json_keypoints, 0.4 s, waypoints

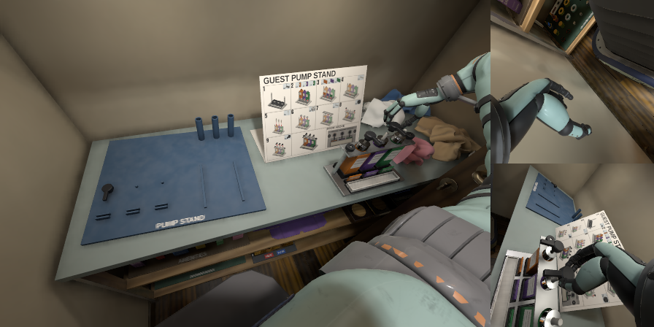R 255 -670 1042, -1 1 -100, 80 60 -1, 22, tips 13 21 104, 19 56 105, 5 56 105. L 24 326 527, -48 23 -85, -86 5 50, 39, tips 13 -4 104, 12 -75 105, 6 -36 62. Base. Head -31 46. Camera 108 -44 1391, 52 -36 -77, -52 -85 5
{"right": {"points": [256.7, -670.5, 1162.3, 238.5, -682.3, 1042.4, 272.0, -656.8, 1042.2], "thumb": [13.3, 21.4, 104.2], "index": [19.3, 56.0, 105.2], "middle": [5.2, 56.2, 105.2]}, "left": {"points": [81.3, 297.7, 628.1, -1.8, 326.9, 541.5, 49.1, 324.2, 511.8], "thumb": [13.1, -4.0, 104.1], "index": [12.3, -75.1, 105.2], "middle": [5.5, -36.3, 62.1]}, "base": [0.0, 0.0, 0.000], "head": [-0.548, 0.803]}

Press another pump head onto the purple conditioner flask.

{"right": {"points": [258.3, -670.3, 1142.9, 246.2, -677.6, 1022.9, 267.7, -661.2, 1022.8], "thumb": [15.5, 49.4, 93.2], "index": [17.9, 41.3, 100.3], "middle": [4.6, 42.9, 99.1]}, "left": {"points": [81.6, 297.6, 628.0, -1.7, 326.8, 541.5, 49.4, 324.1, 511.7], "thumb": [13.0, -4.1, 104.1], "index": [12.3, -75.2, 105.2]}}
